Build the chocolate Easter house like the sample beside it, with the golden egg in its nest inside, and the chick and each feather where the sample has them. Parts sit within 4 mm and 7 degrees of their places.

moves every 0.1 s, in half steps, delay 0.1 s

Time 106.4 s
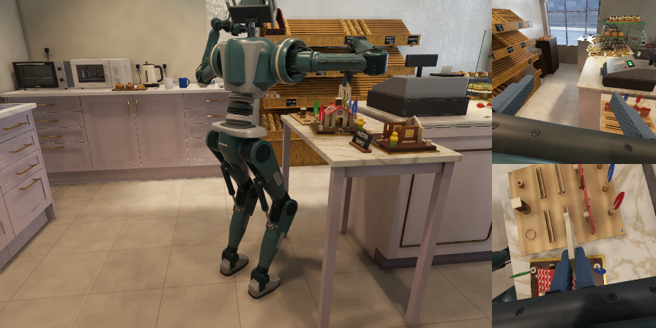C520 R628541646495588547599500511007e618510546 L512471747593512534530523408110e439535734

R529496401
R529498401
R530500399
R530502399
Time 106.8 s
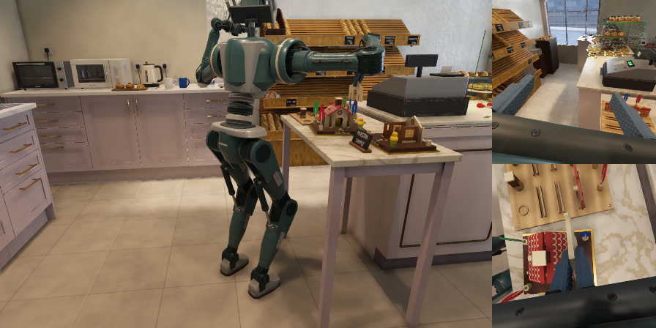C520 R634540627495588547599499512007e609509533 L512471747593512534530523408110e439535734

R530504399
R529506401e449500459
R529510401e452504465
R529514401e456502472
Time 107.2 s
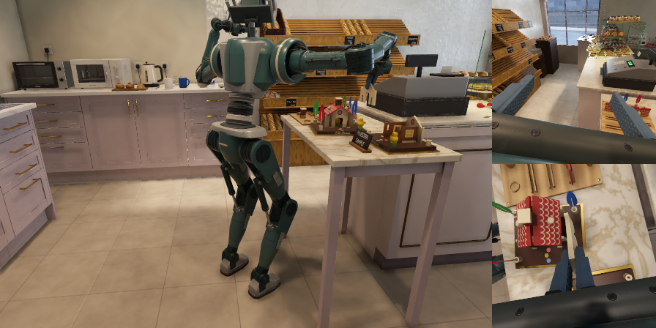C520 R640541604495588547599499512007e596508522 L512471747593512534530524408110e438535734

R529520401e460500476
R528524402
R529526405
R528528407
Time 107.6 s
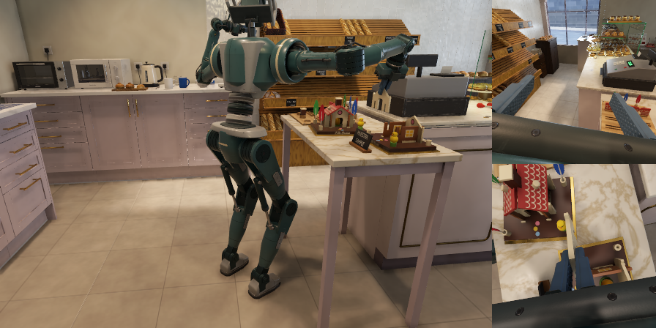C520 R646545582495588547599499512007e587508516 L512471747593512534530523408110e439535734

R524524420
R518520435
R512514457
R508508475
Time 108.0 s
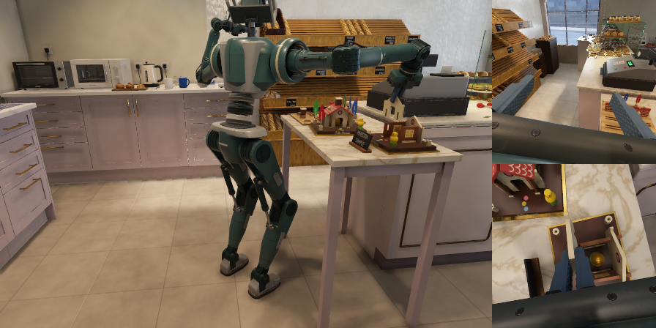C520 R652550564495588547599499512007e584508515 L512471747593512534530523408110e439535734

R503502488
hold
R500500500
hold
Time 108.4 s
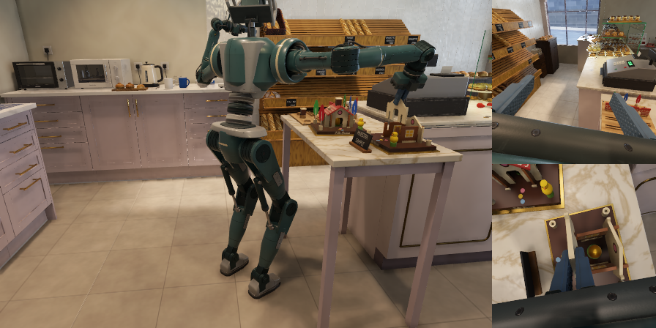C520 R653551561495589546599499512007e583508515 L512471747593512534530523408110e439535734

hold
hold
R500510500
R500524500
R500532500e501510498
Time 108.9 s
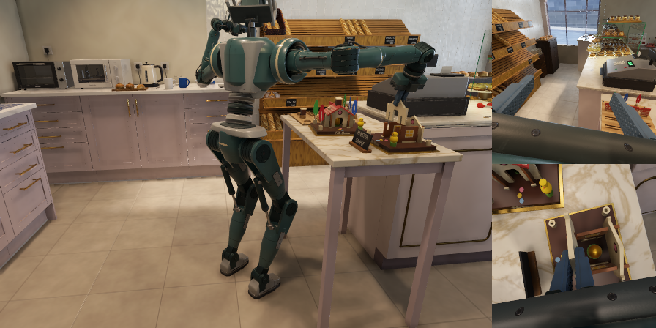C520 R653554561495589546599499512007e583508515 L512471747593512534530523408110e439535734

R500536500
R500534500
R498534499
R500530500
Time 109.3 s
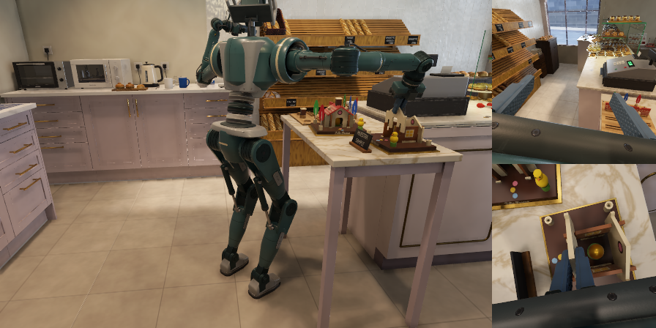C520 R652561561495589546599499512007e583509515 L512471747593512534530523408110e439535734

R500530500
R500530500
R500530500
R500524500
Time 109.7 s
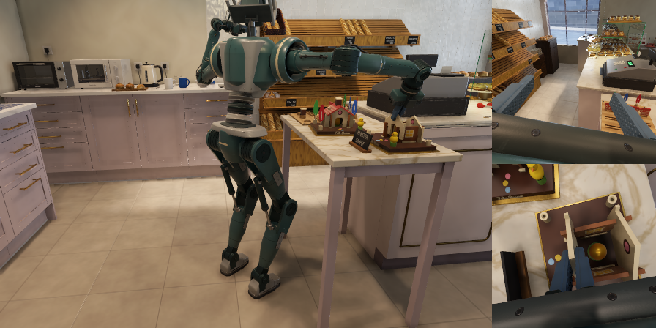C520 R652567561495589546599499512007e584509515 L512471747593512534530523408110e439535734

R500518500
R500510500
R500504500
hold
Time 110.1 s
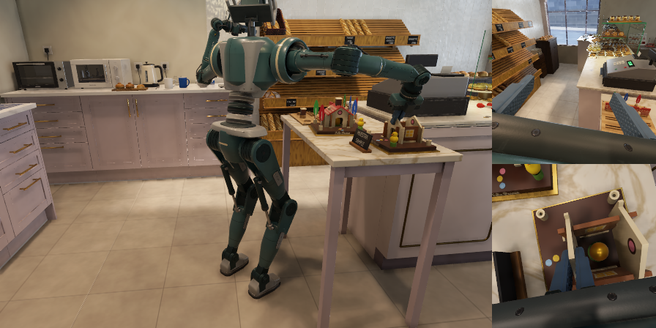C520 R652571561495589546599499512007e584509515 L512471747593512534530523408110e439535734

hold
R500500500500500500515
hold
hold
hold
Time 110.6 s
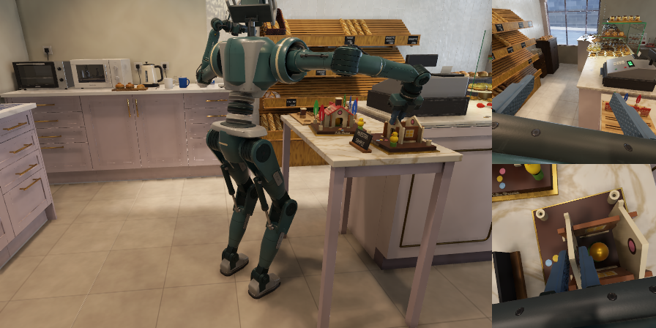C520 R652571561495589546599499512022e584509515 L512471747593512534530523408110e439535734

R500488496
R501466489
R499452502496496498500
R494456530495490493500
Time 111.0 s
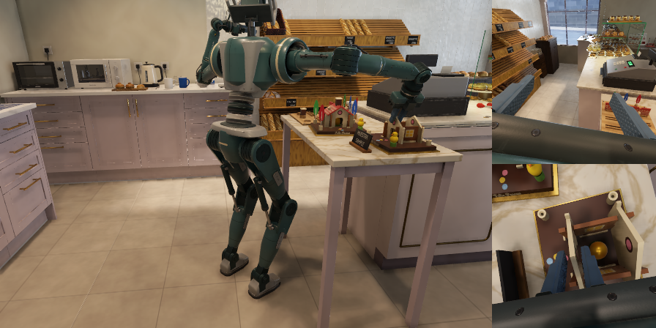C520 R653568560495589546599499512022e583509515 L512471747593512534530523408110e439535734

R488466561490484488500e505502503
R482476582487478485500e514504507
R482480596486476482500
R480482599486476482500
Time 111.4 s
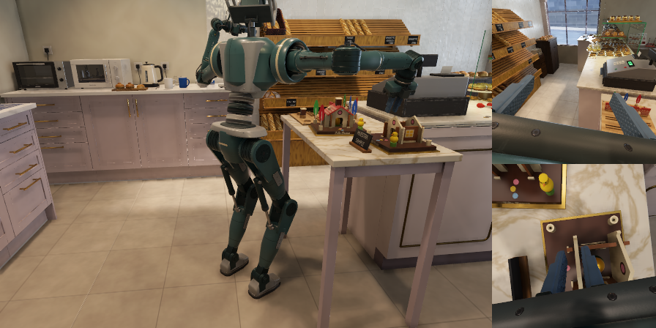C520 R650560572497592539597492524022e585509515 L512471747593512534530523408110e439535734

R480484599486474482500
R480486599486474482500
R483488599485476481512
R482490600486476480500
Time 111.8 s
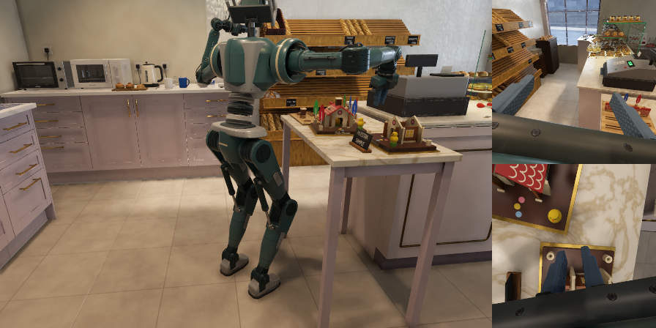C520 R646556594504596529589483543022e595508521 L512471747593512534530523408110e439535734

R482492600487474480500
R480494599486474482500
R482498600486474482500
R481498602485474481500e570504594
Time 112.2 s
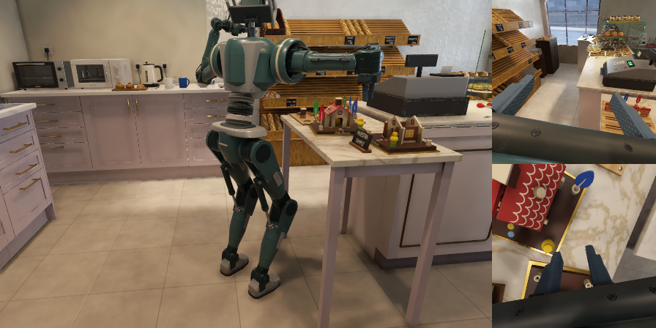C520 R642554616513597520576477561034e610510534 L512471747593512534530523408110e439535734

R481500602485476481500e563500602
R484500601487476480500e554498609
R482502600486474482500
R482502600485474481500
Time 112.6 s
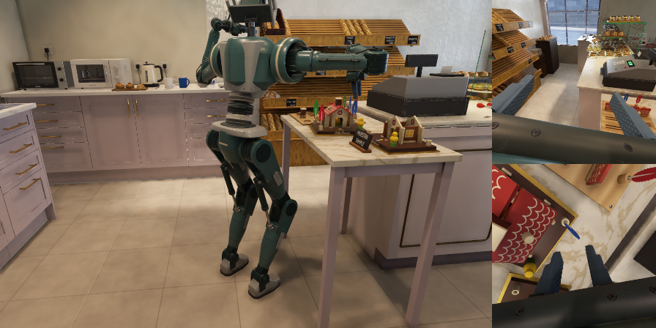C520 R637554641525596512556475579034e626511563 L512471747593512534530523408110e439535734

R481504602486476480500
R481510602487476480500
R482514600486474482500
R483518599486474482500
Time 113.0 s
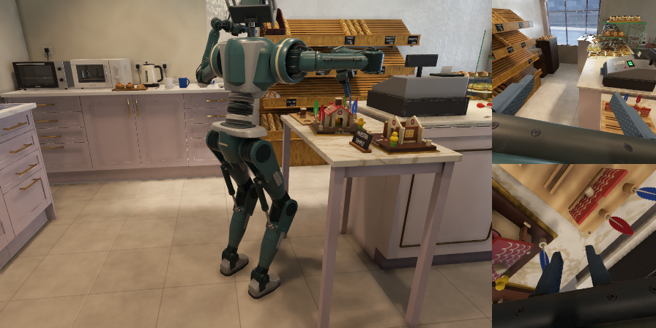C520 R633556663537593507537478590034e629511589 L512471747593512534530523408110e439535734

R483522599486476482500
R483528599486476482500
R483532599487474480500
R484534597487476480500
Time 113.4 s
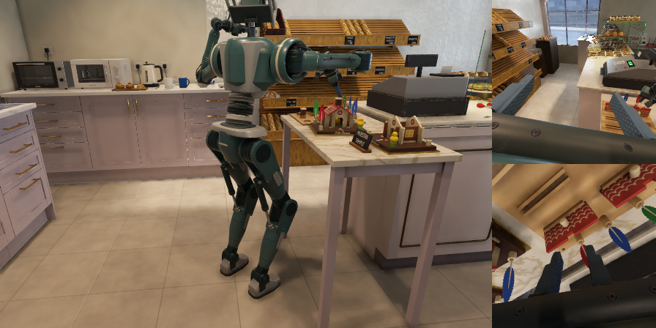C520 R630560682547588505519484597034e626511608 L512471747593512534530523408110e439535734

R484536597486476482500
R484538597486476482500
R484536588489478486500
R487530572491482487500
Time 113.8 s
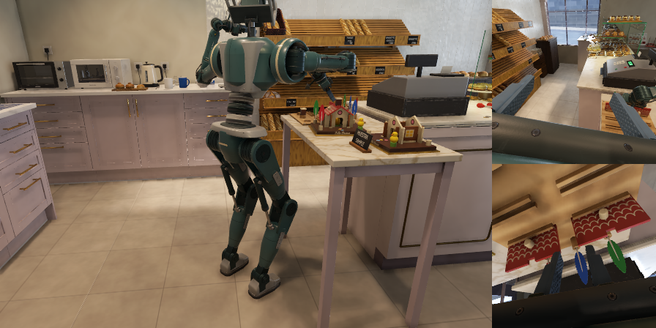C520 R626569706559580506498495600034e612515634 L512471747593512534530523408110e439535734

R492522552494486490500
R494514535496490494500
R497508519
R499504506500498500500
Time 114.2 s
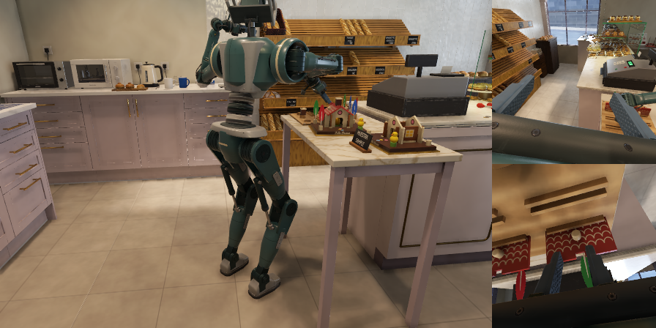C520 R624573717564577507488500599034e605516641 L512471747593512534530523408110e439535734

hold
hold
hold
R508516502
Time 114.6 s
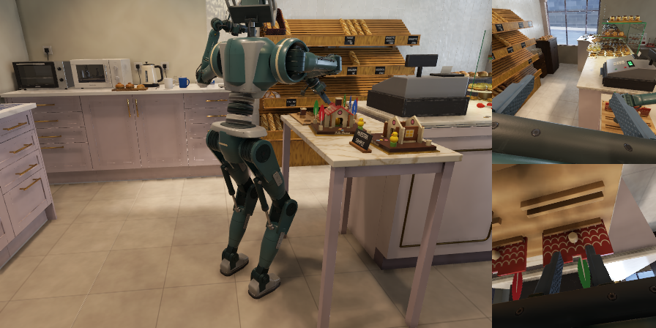C520 R624573717564577508488500599034e605516641 L512471747593512534530523408110e439535734

R514532503
R516538503
R513536502
R511530501
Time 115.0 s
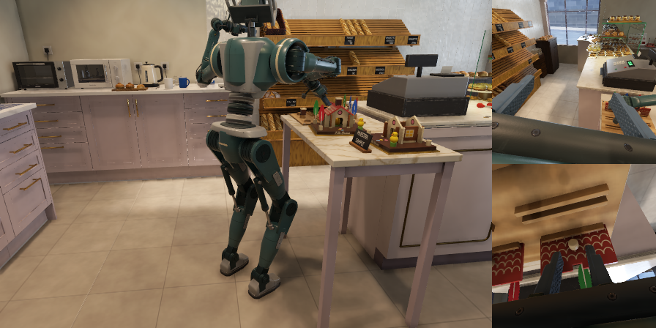C520 R626579717564577508488500599034e605519641 L512471747593512534530523408110e439535734

R509524500
R504516500
R502510501
R502504501
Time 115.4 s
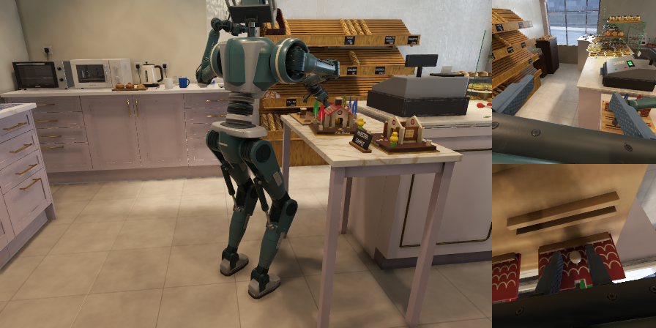C520 R628584717564577508488500599034e604522641 L512471747593512534530523408110e439535734

hold
hold
R500500500500500500478
hold
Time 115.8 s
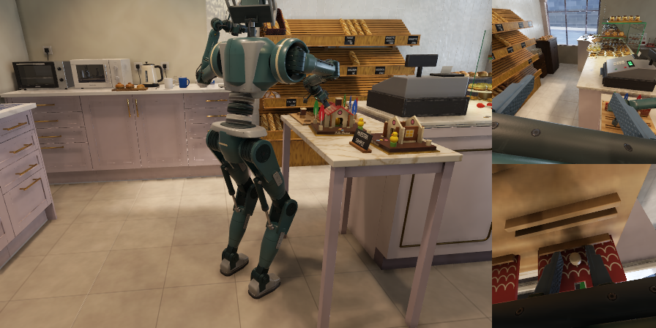C520 R628585718564577508488500599034e604522642 L512471747593512534530523408110e439535734

hold
hold
hold
hold
R500488500500500500497
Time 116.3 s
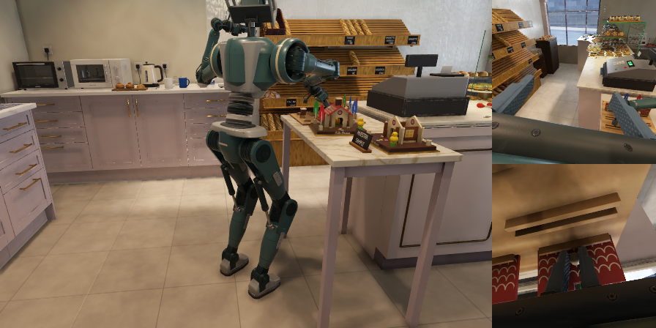C520 R629585718564577508488500599015e604523642 L512471747593512534530523408110e439535734

R500470500
R502446496
R502424487502504501500
R508414470505510504500
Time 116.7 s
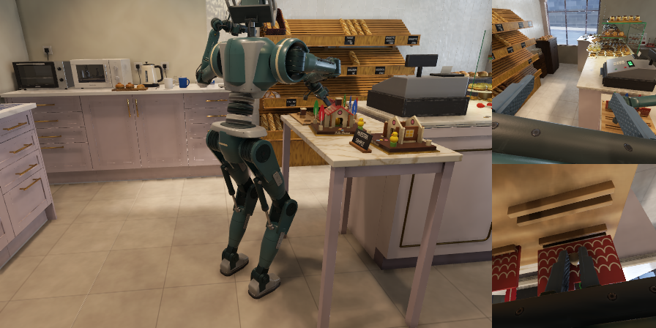C520 R629578717564577508488500599015e605519641 L512471747593512534530523408110e439535734

R512418448506514510500
R516428430508520511500
R519442416511524514500
R521456408512526517500
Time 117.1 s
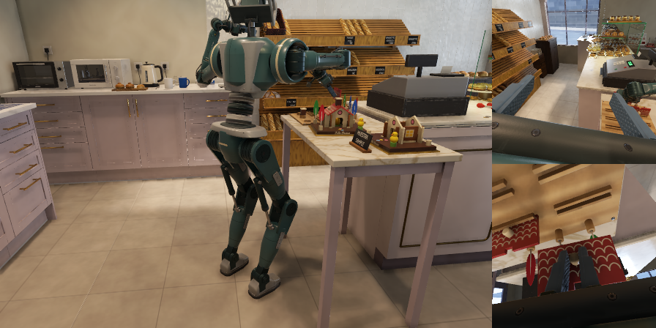C520 R631561707560580505498495600015e614509631 L512471747593512534530523408110e439535734

R523466402512528517500
R524472401512528517500
R523476400512528517500
R523478400512530517500
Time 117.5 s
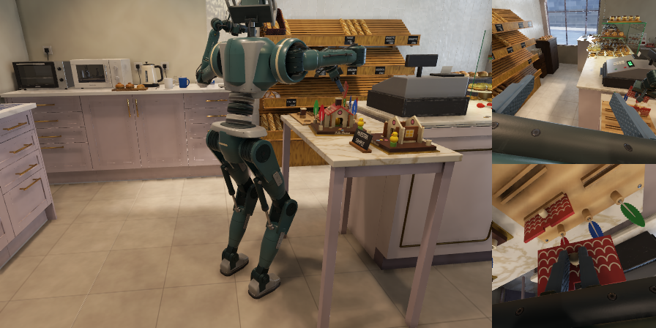C520 R636552686550586503519486597015e624506612 L512471747593512534530523408110e439535734

R523478400512530517500
R523478400512528517500
R523478400512528517500
R523476400514530518500
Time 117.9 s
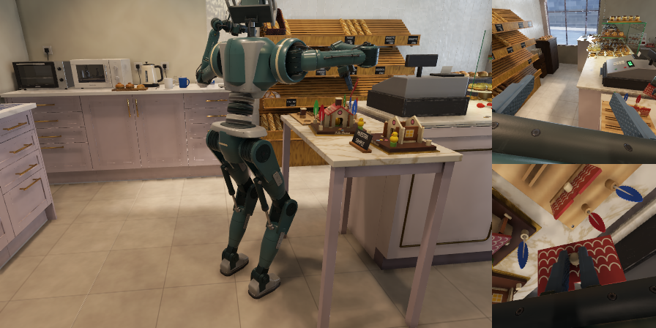C520 R640547665539592502541481589015e629506590 L512471747593512534530523408110e439535734

R522476401514530518500
R521478403512528517500
R521478403512528517500
R522480401512528517500
